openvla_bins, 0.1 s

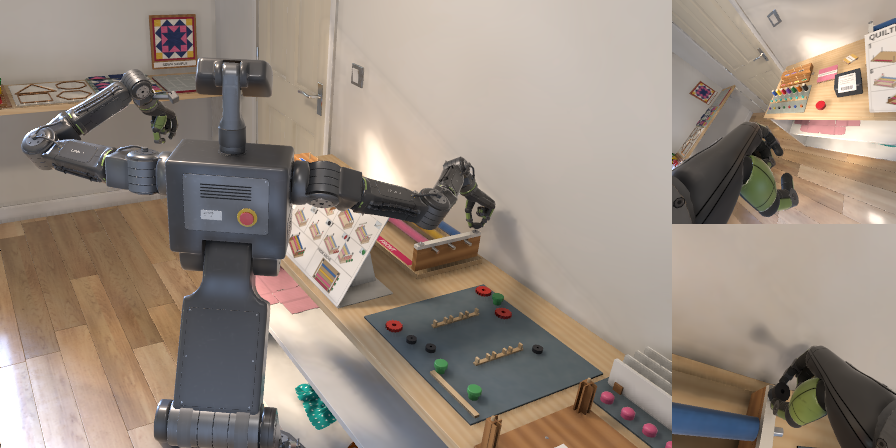R 451 -2 2149, -5 90 44, 97 -6 24, 11, tips 15 28 124, 15 64 125, 7 45 63, -10 43 56, -22 41 51. L -504 -243 1995, -5 90 44, -31 40 -86, 16, tips 17 -26 107, 17 -69 108, 6 -44 74, -10 -40 66, -22 -39 60. Base. Camera 1857, 6 -90 -44

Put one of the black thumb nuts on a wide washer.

128 128 128 128 128 128 0 128 128 128 128 128 128 128 128 128 128 128 128 128 128 128 128 128 128 128 128 128 42 128 128 128 128 128 128 128 128 128 128 128 128 128 128 128 128 128 128
